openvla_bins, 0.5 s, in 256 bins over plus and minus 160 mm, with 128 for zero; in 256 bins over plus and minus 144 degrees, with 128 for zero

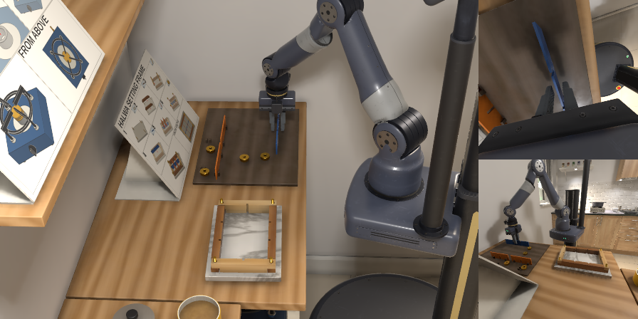R 122 -105 2173, 5 79 61, 100 1 -9, 20. Base. Camera 2138, -4 -79 -61

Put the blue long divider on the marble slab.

128 128 128 128 128 128 0 128 128 128
